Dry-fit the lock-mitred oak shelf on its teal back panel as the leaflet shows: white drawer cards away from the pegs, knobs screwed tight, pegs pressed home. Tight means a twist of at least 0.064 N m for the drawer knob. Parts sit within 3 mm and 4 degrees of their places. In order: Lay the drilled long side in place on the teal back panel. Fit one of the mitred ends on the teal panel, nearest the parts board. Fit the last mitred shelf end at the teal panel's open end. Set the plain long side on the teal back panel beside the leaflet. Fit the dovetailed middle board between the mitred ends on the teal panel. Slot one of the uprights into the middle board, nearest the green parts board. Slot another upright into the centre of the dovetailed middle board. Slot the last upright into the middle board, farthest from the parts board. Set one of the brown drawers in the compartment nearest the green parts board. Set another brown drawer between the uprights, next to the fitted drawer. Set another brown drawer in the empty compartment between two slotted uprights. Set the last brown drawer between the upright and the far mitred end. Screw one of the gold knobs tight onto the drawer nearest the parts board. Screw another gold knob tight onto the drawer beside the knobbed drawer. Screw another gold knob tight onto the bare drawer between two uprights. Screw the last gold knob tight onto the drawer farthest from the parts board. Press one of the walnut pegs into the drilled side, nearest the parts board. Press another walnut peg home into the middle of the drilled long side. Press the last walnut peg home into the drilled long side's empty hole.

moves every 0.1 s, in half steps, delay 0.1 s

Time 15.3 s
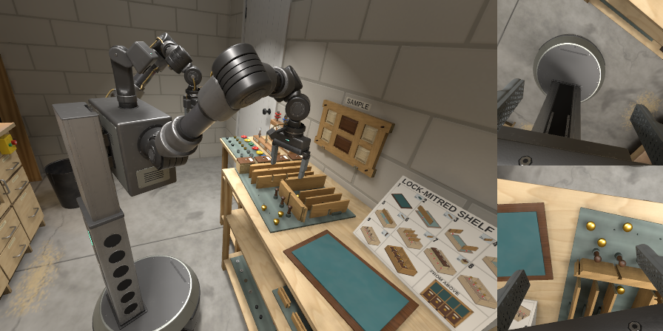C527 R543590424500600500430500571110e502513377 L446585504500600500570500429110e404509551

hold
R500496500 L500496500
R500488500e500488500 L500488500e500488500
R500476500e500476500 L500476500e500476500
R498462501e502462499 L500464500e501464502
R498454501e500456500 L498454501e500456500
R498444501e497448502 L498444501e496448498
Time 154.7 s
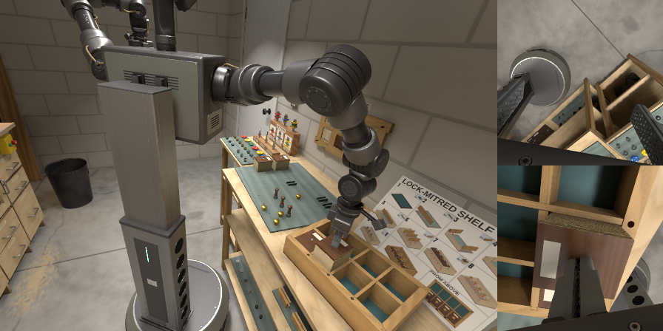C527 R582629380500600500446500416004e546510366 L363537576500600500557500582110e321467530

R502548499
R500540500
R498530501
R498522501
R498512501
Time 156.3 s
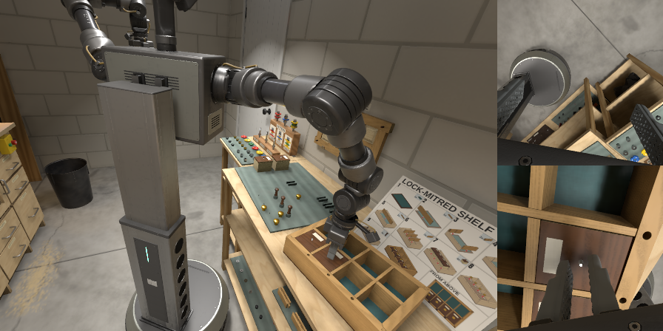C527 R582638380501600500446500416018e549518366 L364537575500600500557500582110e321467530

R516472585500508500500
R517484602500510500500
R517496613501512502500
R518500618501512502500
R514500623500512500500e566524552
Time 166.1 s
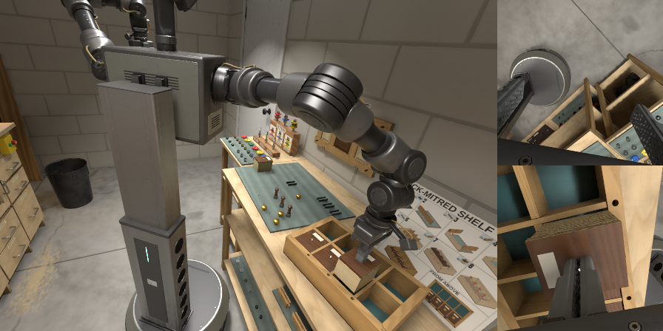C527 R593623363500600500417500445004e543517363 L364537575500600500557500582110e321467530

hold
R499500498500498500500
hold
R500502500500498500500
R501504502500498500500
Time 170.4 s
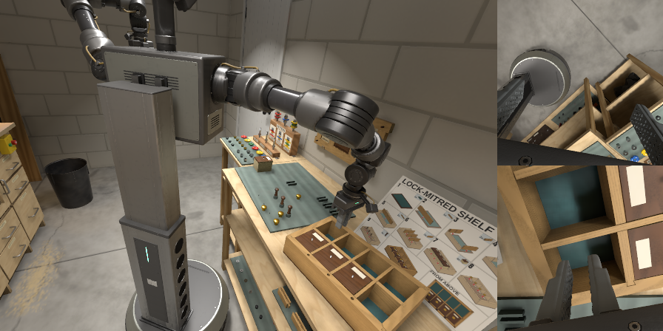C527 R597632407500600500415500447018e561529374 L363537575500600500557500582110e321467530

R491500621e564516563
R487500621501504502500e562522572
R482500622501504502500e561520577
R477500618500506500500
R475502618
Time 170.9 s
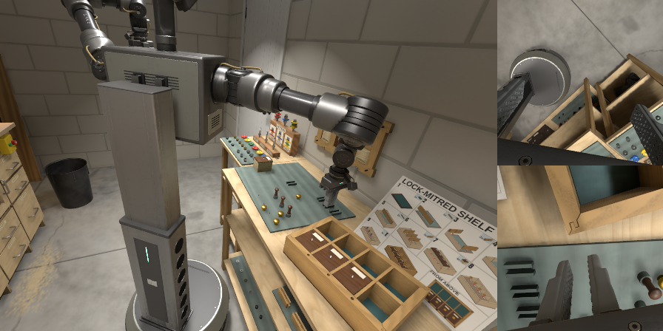C527 R594632439500600500413500451018e576533390 L364537576500600500557500582110e321467530

R470500618500504500500
R469500619501504502500
R465500617501506502500
R461500615
R457498612500504500500
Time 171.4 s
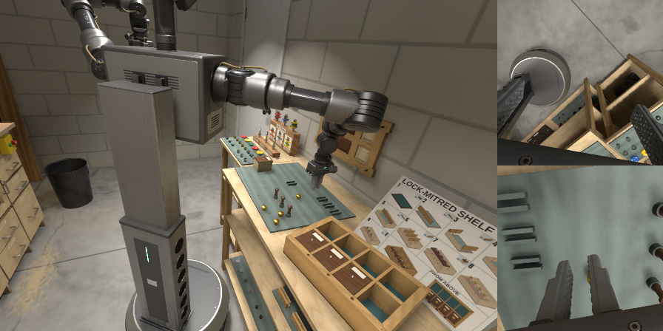C527 R586632468500600500411500454018e589532416 L363537576500600500557500582110e321467530

R453498613500504500500
R450500612500504500500
R446500610502504499500
R445500609502506499500e499494628
R443500605
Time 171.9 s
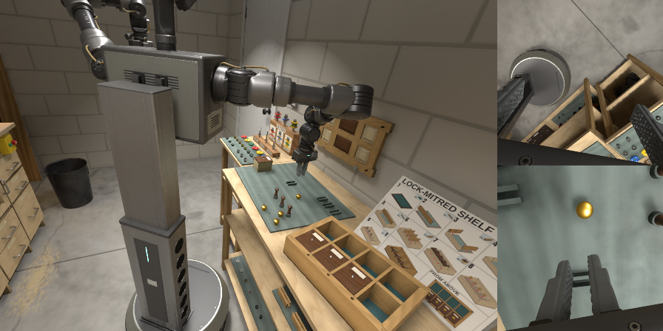C527 R575632496500600500410500457018e594532447 L363537576500600500557500582110e321467530

R440498605500504500500
R433498602500504500500
R432500600501504502500
R429500600501504502500
R428500598500504500500e451498611
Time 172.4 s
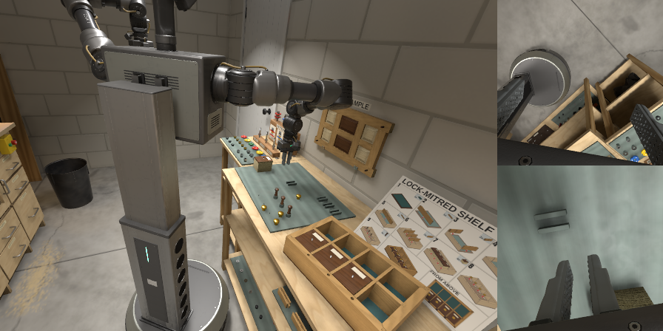C527 R559632521500600500408500461018e589532478 L363537576500600500557500582110e321467530

R426500595500504500500
R429500588500504500500
R432504579
R440510566500504500500
R450518552
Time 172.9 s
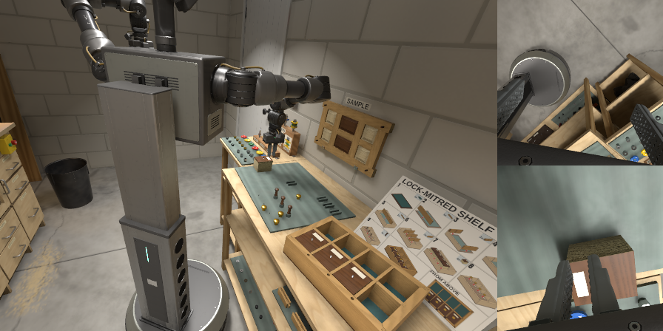C527 R542632543500600499407500464018e576533503 L363537576500600500557500582110e322467530

R465524538
R480524520
R492514510
hold
hold
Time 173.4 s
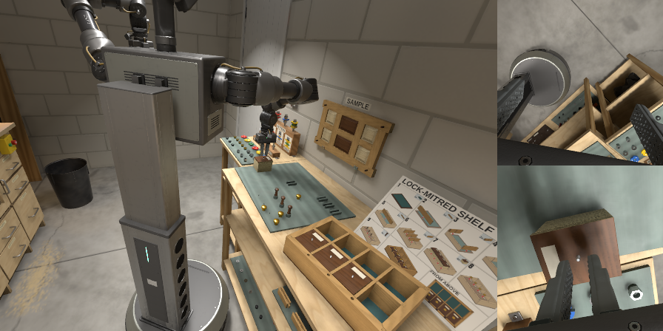C527 R534637552500600499406500465018e568538512 L363537576500600500557500582110e322467530

hold
hold
hold
R502508499
R502518499
R502526499
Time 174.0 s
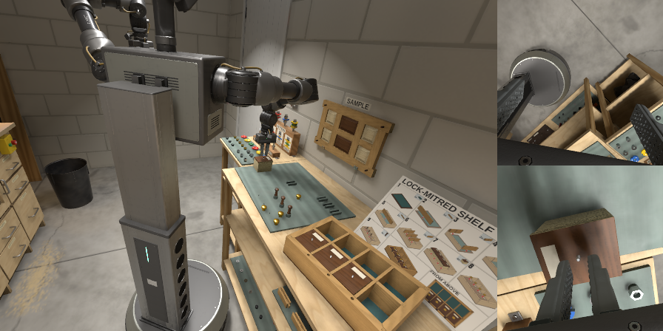C527 R534638552500600500406500465018e568538512 L363537576500600500557500582110e321467530

R500524500
hold
R500506500
hold
hold
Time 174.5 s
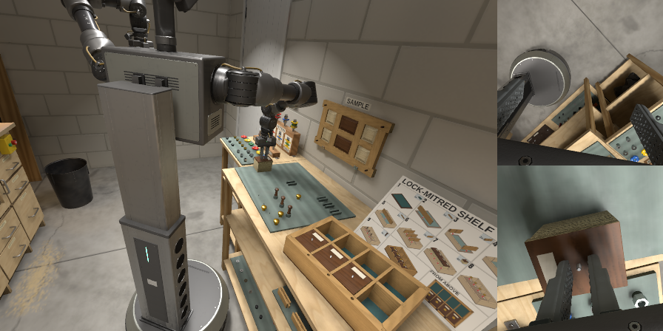C527 R534642552500600499406500465018e567541512 L363537576500600500557500582110e321467530

hold
hold
R500500500502500499483
hold
hold
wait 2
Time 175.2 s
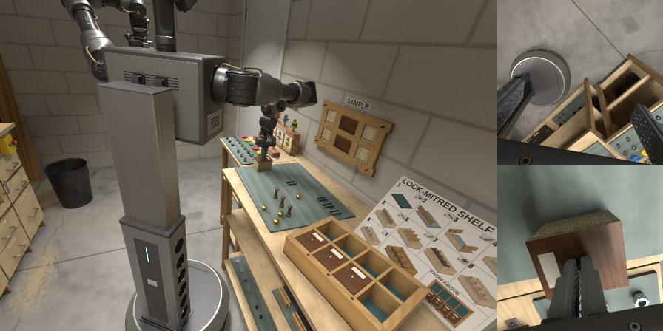C527 R534642552501600500406501465004e567541512 L363537576500600500557500582110e322467530

hold
R500496500
R499482498e501480502
R497464499
R497440499
R500420500
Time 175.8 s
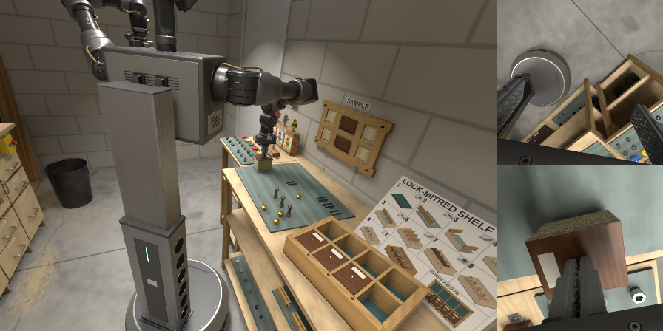C527 R534638552501600500406501465004e567538512 L363537576500600500557500582110e321467530

R500408500
R502412499
R499430498
R501452497
R500474500
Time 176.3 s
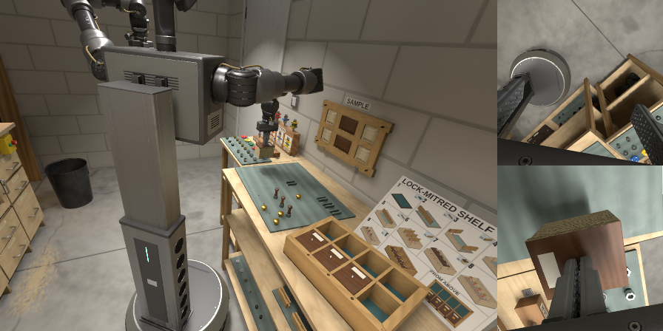C527 R534619552501600500406501465004e570526510 L363537575500600500557500582110e321467530

hold
hold
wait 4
R499500498
hold
hold
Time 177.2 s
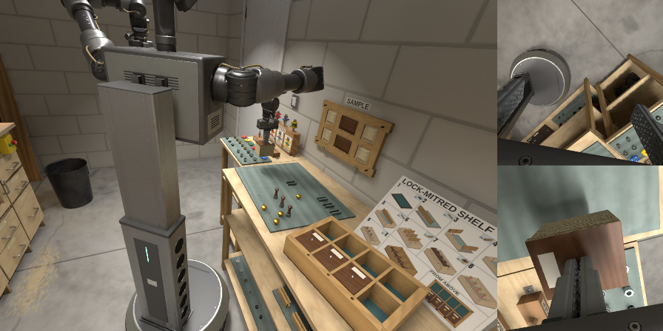C527 R534617552501600500406501465004e570525509 L363537576500600500557500582110e321467530

hold
B500500498
B500500491
B500500480
R503498498 L503500501 B500500468
R505500497501500502500 B500500457
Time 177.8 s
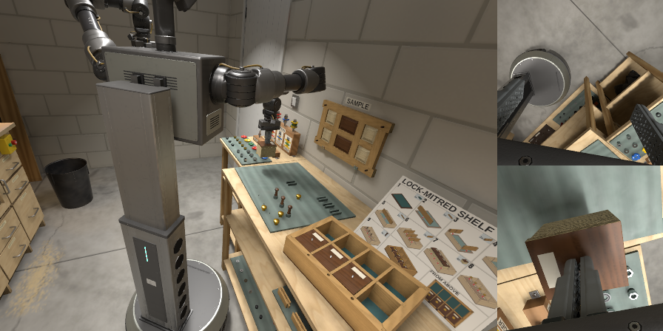C527 R537617548501600500405501469004e572525506 L368537578500600500560500580110e323467533

L507498500 B500500448
B500500440
B500500434
R501498497 B500500428
L499500498 B500500423
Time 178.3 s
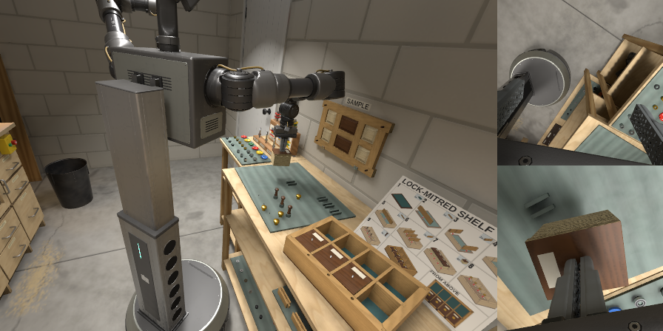C527 R557617523500600501401500489004e581525477 L398537589500600500575500566110e343467552

B500500419
B500500419
B500500419
B500500418
B500500422
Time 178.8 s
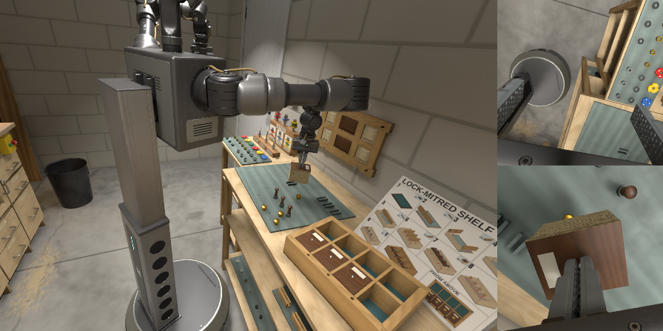C527 R574617483500600501402500519004e583525432 L441537593500600500591500541110e377467574

B500500426
B500500432
B500500439
R498498501 B500500447
B500500457
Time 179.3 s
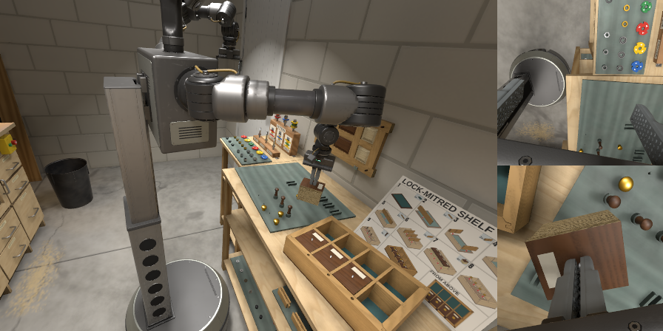C527 R578617446500600501410500543004e574525393 L477537586500600500599500517110e412467584

R498498504 B500500467
L497500502 B500500477
L495500503 B500500488
R499498503 L495500503
hold
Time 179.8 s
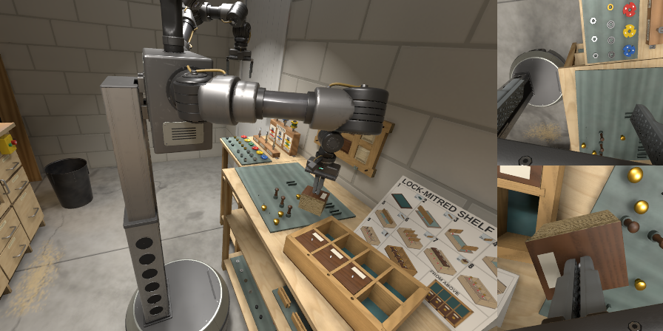C527 R578617433500600501414500551004e568525378 L489537581500600500600500507110e427467585

hold
hold
R500500500
hold
hold
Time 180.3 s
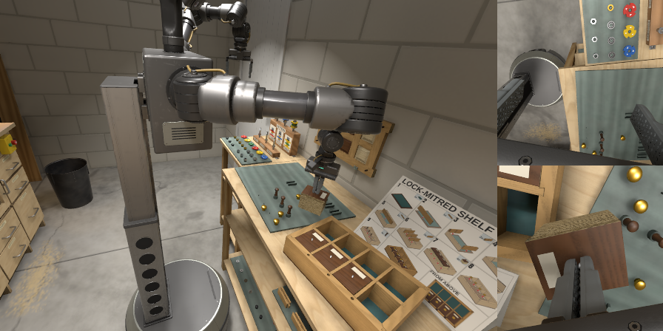C527 R578617434500600500414500551004e568525379 L489537581500600500600500508110e427467585

hold
R504498481500492500500e496488491
R512498456498484501500e493478471
R521498426500474500500e486476442
R528498405500468500500
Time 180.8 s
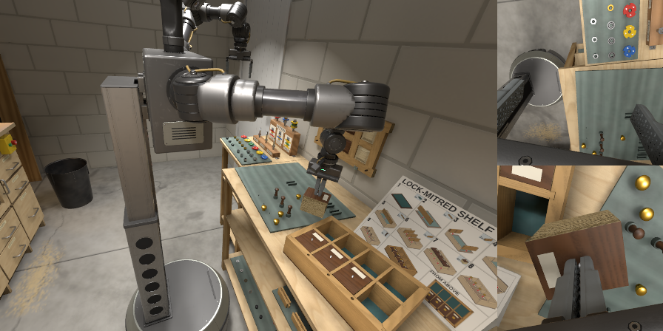C527 R579617429500600500411500545004e567523376 L489537582500600500600500508110e427467585

R532496390500462500500
R535496386500460500500
R535496383500458500500
R535496383500458500500
R535496386499458498500
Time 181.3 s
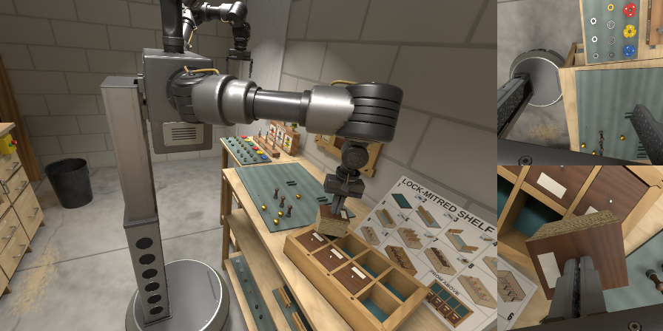C527 R587616402500600501401500514004e561521356 L489537581500600500600500508110e427467585

R534498384499458498500
R534496384499458498500
R534496384498456501500
R535496386498456501500e475496462
R534498389499458498500e478494471
